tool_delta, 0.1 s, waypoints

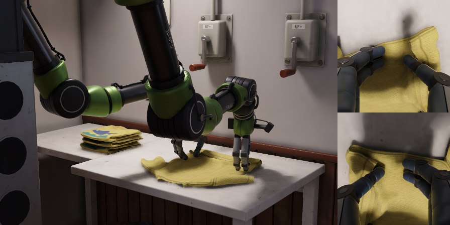R 213 410 1384, 0 100 0, -35 0 -94, 28, tips 0 -23 145, 12 22 146, -12 22 146. L 62 412 1507, 0 100 0, 87 1 50, 28, tips 0 23 145, 12 -22 147, -12 -22 147. Base. Camera 431, 0 18 98, 100 1 0

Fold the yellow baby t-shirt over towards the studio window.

R499494502501501499512t500494500i500506500m500506500 L500507502499500500514t500507500i500492500m500492500 B500501500
